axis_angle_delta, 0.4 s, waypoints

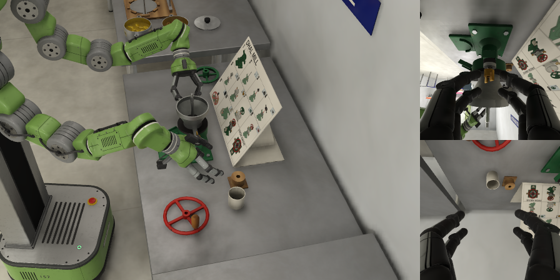R 722 -310 250, 66 24 -71, -34 94 0, 89, tips 19 -52 147, 18 53 147, -18 53 147, -18 -52 147. L 625 74 163, 21 -75 -62, 96 27 -1, 31, tips 18 24 147, 18 -23 146, -18 -23 147, -18 23 146. Base. Camera 761 -1245 1290, -3 70 -71, 100 5 1

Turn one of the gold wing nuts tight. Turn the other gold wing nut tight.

right position: -0.7 3.4 -1.5; rotation: 0.23 0.91 0.34 4.8; gripper: 8.9; thumb: 0.0 0.0 0.0; index: 0.0 0.0 0.0; middle: 0.0 0.0 0.0; ring: 0.0 0.0 0.0
left position: -0.2 0.7 1.3; rotation: 0.16 0.24 0.96 1.0; gripper: 3.3; thumb: 0.0 0.2 0.0; index: 0.0 -0.2 0.0; middle: 0.0 -0.2 0.0; ring: 0.0 0.2 0.0
base: 0.0 0.0 0.0
